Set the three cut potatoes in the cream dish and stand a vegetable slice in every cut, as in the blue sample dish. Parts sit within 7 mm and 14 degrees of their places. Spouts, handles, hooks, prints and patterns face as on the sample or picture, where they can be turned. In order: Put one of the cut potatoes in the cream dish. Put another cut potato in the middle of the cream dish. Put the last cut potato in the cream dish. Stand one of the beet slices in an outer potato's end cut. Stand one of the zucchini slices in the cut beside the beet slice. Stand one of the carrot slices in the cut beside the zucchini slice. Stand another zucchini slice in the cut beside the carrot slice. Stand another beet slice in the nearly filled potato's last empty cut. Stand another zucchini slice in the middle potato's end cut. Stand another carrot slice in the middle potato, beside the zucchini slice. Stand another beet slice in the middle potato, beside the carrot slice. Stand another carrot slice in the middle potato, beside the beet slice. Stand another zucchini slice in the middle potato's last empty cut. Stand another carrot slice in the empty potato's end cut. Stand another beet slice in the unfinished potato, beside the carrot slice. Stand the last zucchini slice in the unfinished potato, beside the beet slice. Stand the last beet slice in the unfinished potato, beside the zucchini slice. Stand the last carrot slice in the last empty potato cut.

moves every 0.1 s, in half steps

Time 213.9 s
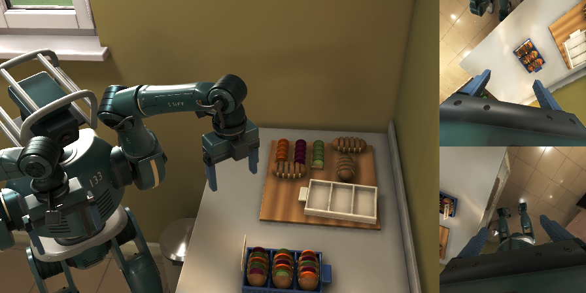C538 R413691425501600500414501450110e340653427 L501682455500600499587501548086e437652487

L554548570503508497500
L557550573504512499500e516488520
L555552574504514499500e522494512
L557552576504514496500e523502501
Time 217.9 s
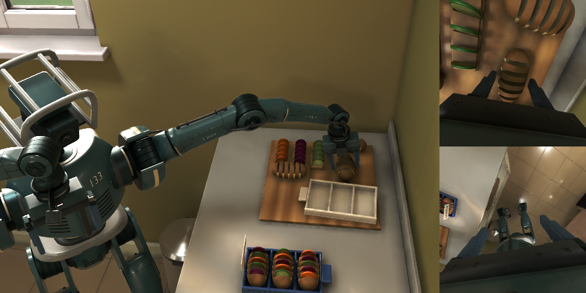C538 R413691425501600500414501450110e340653427 L591774565522598503597479486069e511697541

hold
L500500500
L500500500500500500480
hold
L500500500
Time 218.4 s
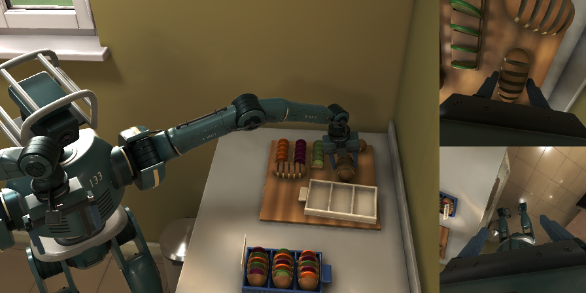C538 R413691425501600500414501450110e340653427 L591774565522598503597479486057e511697541

hold
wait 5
L500492500
L500482500
L501470499
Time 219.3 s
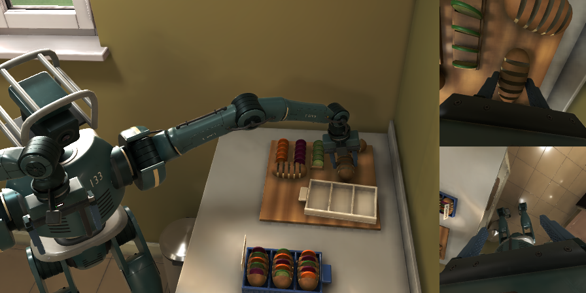C538 R414691425501600500414501450110e340653427 L591772565522598503597479486057e511696541

L500458497
L502440487
L505430473500502500500
L510444447500504500500
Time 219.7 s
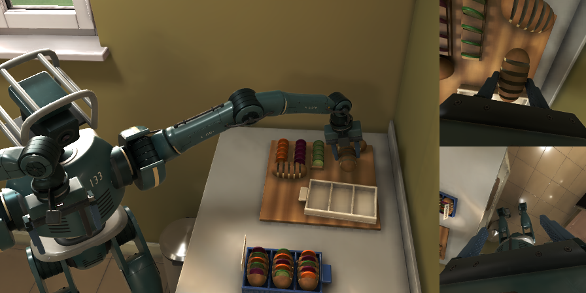C538 R413691425501600500414501450110e340653427 L591760562522598503597479486057e509690538

L514468421500508500500e498482466
L516488409500510500500
L515496407499510499500
L515498407499510499500
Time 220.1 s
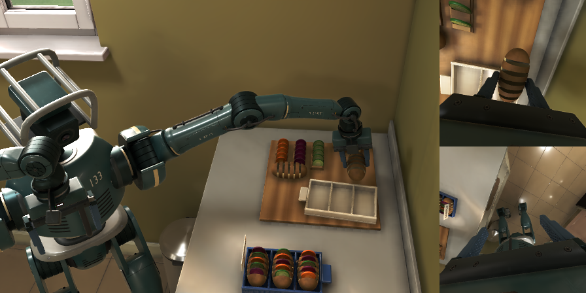C538 R414691425501600500414500450110e340653427 L594756543522597501595478479057e509688529

L516500409500508500500
L514512418500506500500e509526448
L511526435e509532451
L508530462e507528466
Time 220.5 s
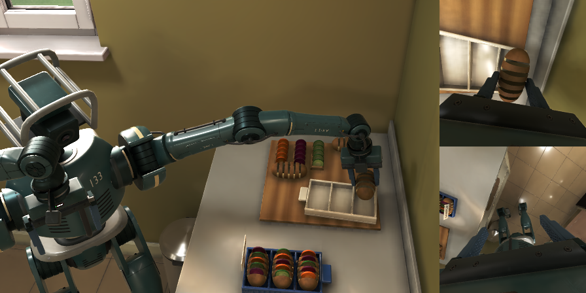C538 R413691425501600500413501450110e340653427 L597759525522597501594479475057e511693518

L503526486e505520482
L500516500e502510493
L499504501500502500500
hold
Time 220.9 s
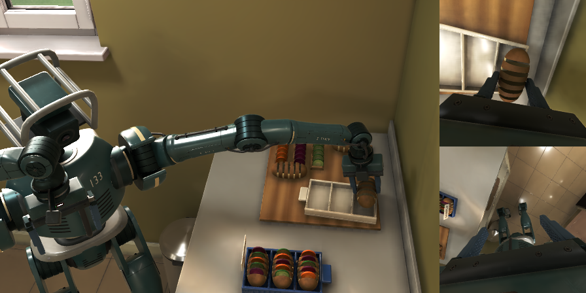C538 R414691425501600500414501450110e340653427 L598763524522597500594478474057e512696515

hold
hold
hold
L497508500
L496518498500498500500
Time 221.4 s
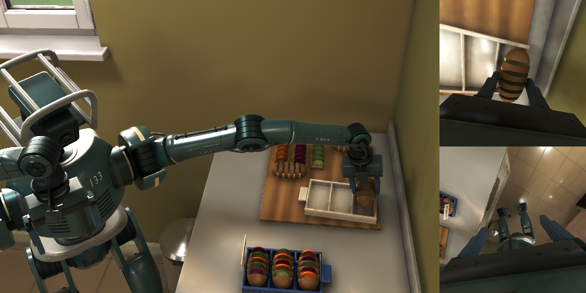C538 R413691425501600500414501450110e340653427 L597764524522597500594479474057e512696515

L497526497
L499530499
L499528501
L499520501
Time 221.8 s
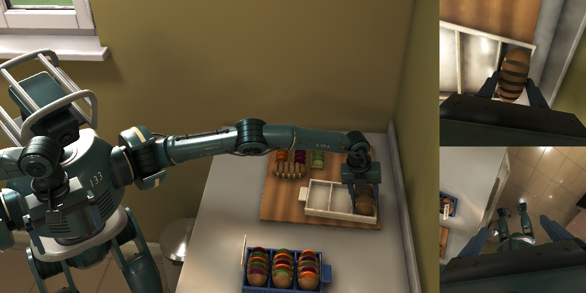C538 R414691425501600500414501450110e340653427 L597771523522597500594479475057e512698514

L500510500
L500502500500498500500
hold
hold
L500500500
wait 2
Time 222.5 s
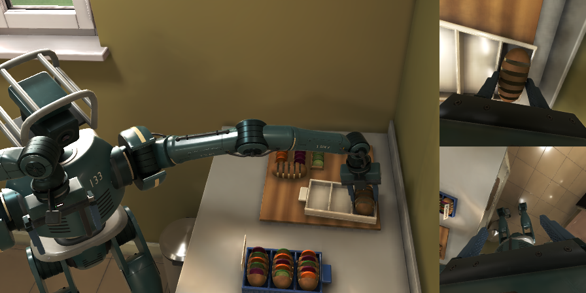C538 R413691425501600500414501450110e340653427 L597771523522598501595479476057e512699514

hold
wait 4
L500500500500500500510
L500500500500500500506
hold
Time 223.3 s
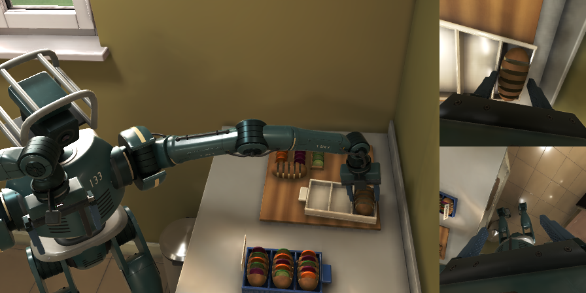C538 R413691425501600500414501450110e340653427 L597771523522598501595479476063e512699514

hold
hold
L499494501
L494486500
L493470498
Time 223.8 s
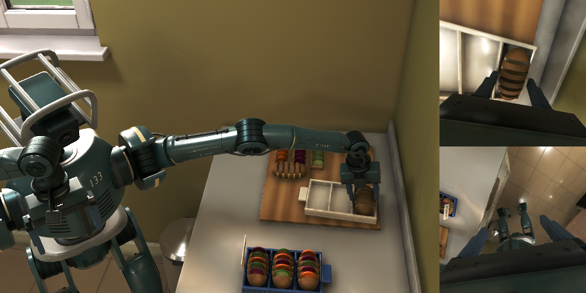C538 R414691425501600500414501450110e340653427 L596769523522598501595479476063e512697514

L489454500
L487450521504510502500
L488458552508526506500
L492476573514538509500
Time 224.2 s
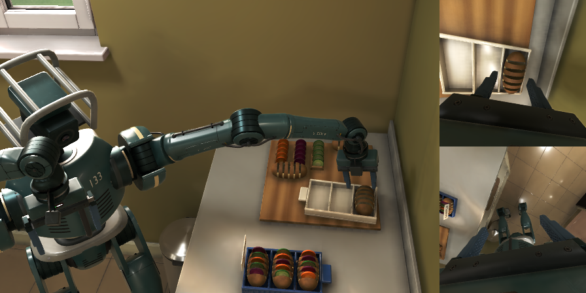C538 R413691425501600500414501450110e340653427 L594759529521598502592481466063e510691516

L496494578519544509500
L499502575521548508500
L500504574521548505500
L499504575521548502500
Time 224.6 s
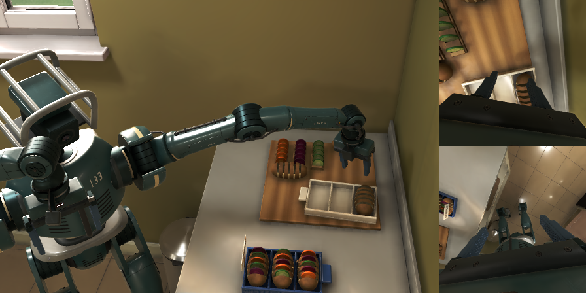C538 R413691425501600500414501450110e340653427 L593759546518598510575493434063e511693524

L499506575521548502500
L499506575521548499500e495488532
L499504575521548497500e490480534
L497504573520548495500e489478532
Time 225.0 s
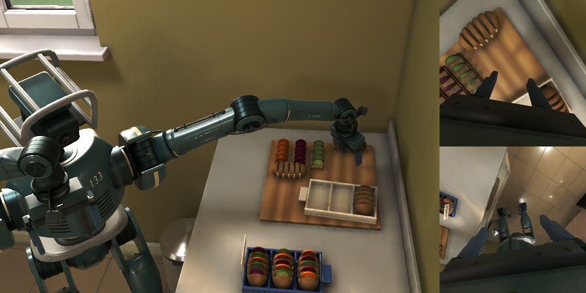C538 R413691425501600500413501450110e340653427 L593760562524595518546505411063e510690531

L497504576521548494500e486478538
L499506575519548491500
L497506573517548489500
L499508575516548488500
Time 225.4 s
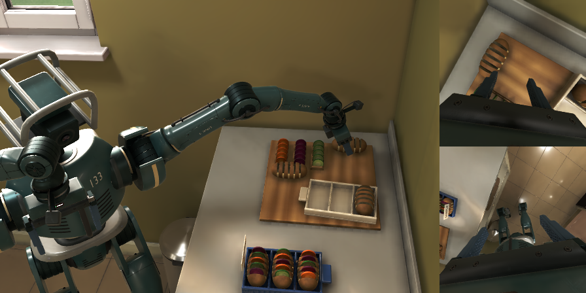C538 R413691425501600500414501450110e340653427 L593761579538590520511517402063e507686542

L502510572516544488500e484502559
L505516558512530492500e496518539
L509520539506516495500e506528521
L508516520
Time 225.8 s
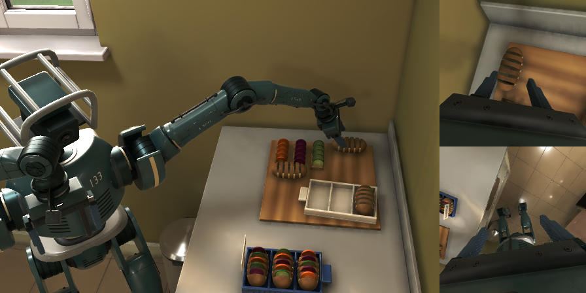C538 R413691425501600500414501450110e340653427 L594765592549586516489524404063e505689551

hold
hold
L500498500
hold
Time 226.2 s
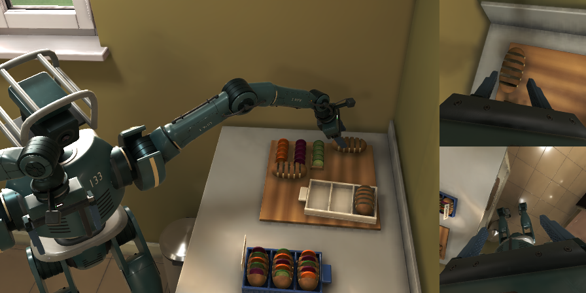C538 R413691425501600500414501450110e340653427 L594766593549585516489525404063e505691552

L503502500500500500506
L508512503
L514522506e514532498
L517530506
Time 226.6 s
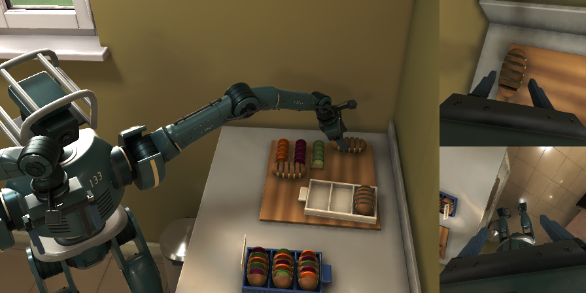C538 R413691425501600500414501450110e340653427 L597769594549585517489525404069e507694552

L517532506
L514528506
L511520506
hold
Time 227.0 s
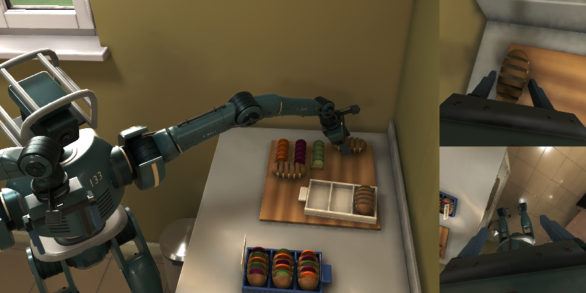C538 R413691425501600500414501450110e340653427 L599774595549585517489525404069e509703553

L503502500
hold
hold
L500500500500500500480
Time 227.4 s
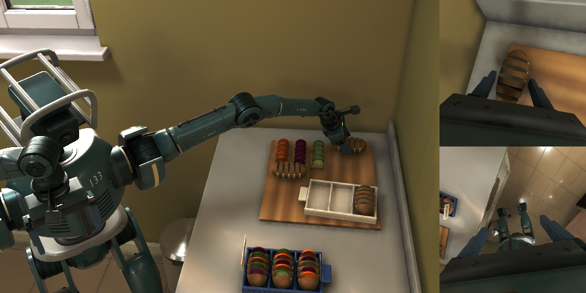C538 R413691425501600500414501450110e340653427 L600774595549585517489525404069e509704554

hold
hold
hold
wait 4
L500498500
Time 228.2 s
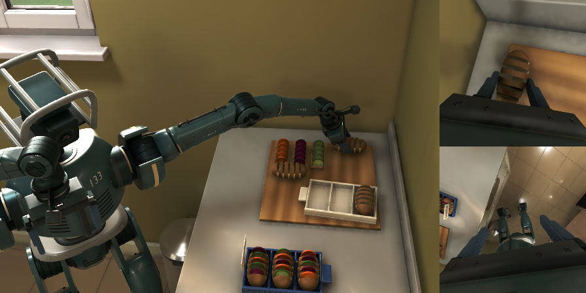C538 R413691425501600500414501450110e340653427 L600774595549585517489525404058e509704554

L500490500
L500478500
L500464500
L497452494500502500500
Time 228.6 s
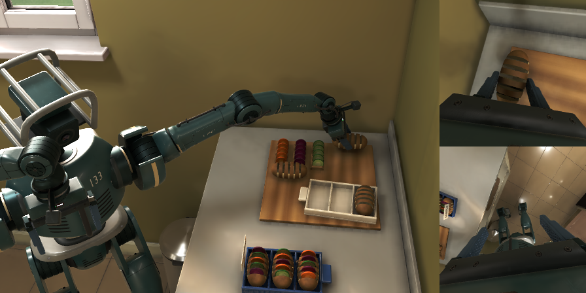C538 R414691425501600500414501450110e340653427 L600769595549586516489525404058e509701553

L494436481500506500500
L491430464500514500500e490438471
L485452451499528501500e485444473
L482478446497540503500e486460488
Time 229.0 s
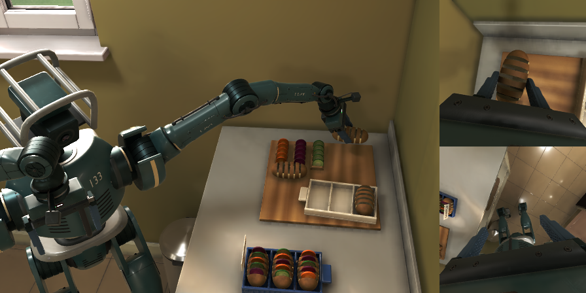C538 R413691425501600500413501450110e340653427 L597757586551586508473524407058e506689548

L483494447497544503500e487472495
L485498446497544503500e493480496
L485498446497544503500e495486494
L485498446497544503500e497492491
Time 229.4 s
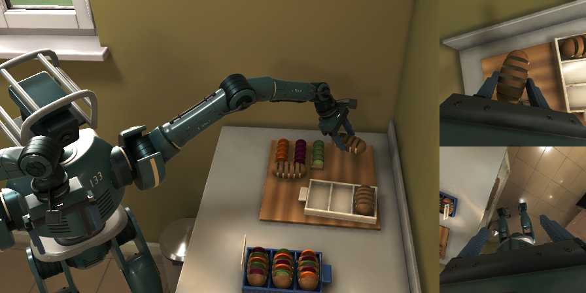C538 R413691425501600500414501450110e340653427 L593756574549586489443521421058e504684547

L485500446497544503500e502496487
L485500446497546503500e505502485
L485498446499546501500e506504483
L485498446499544501500e505504490
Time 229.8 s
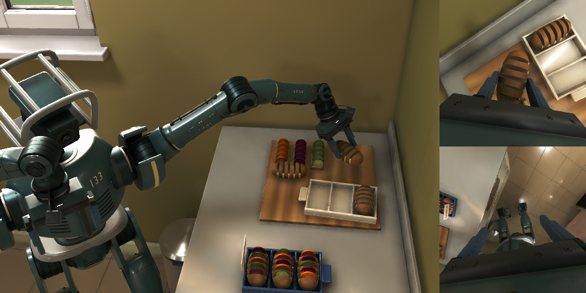C538 R414691425501600500413501450110e340653427 L590756562541587472419520445058e505684544

L484498444497544503500e504504499
L485498446498544504500
L485500446498544504500
L485500446498544504500
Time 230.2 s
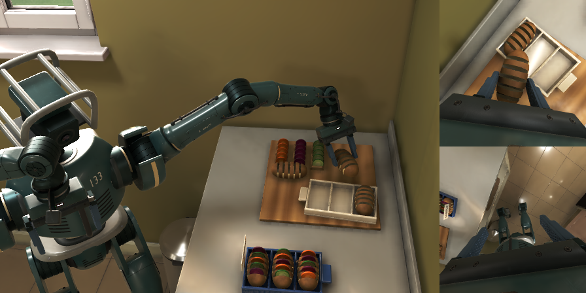C538 R414691425501600500414501450110e340653427 L586756550527587459405517475058e506686543

L485498446498544504500
L485498446500544503500
L486498444500544503500
L485502443498542504500
